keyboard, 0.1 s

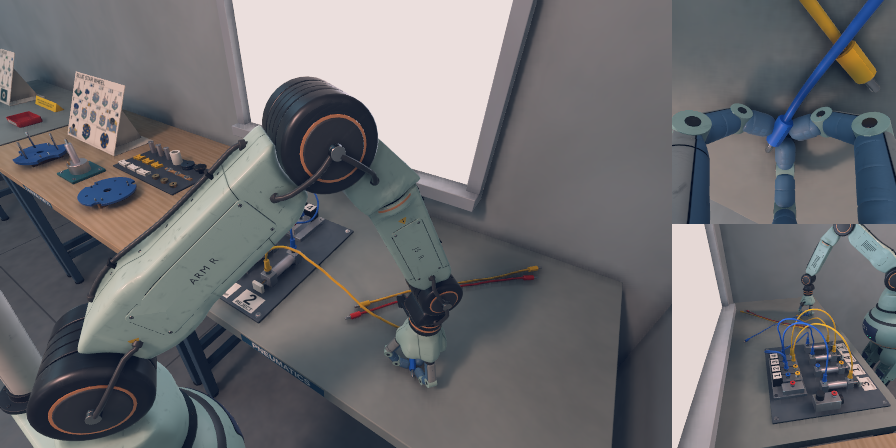R 160 695 413, 0 100 0, 97 0 -23, 14, tips 0 -17 131, 11 7 130, -12 8 131. Base. Camera 693, 0 60 80, 100 1 0

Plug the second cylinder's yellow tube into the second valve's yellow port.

> r5 x14 thumb 0 2 -1 middle 0 -1 0
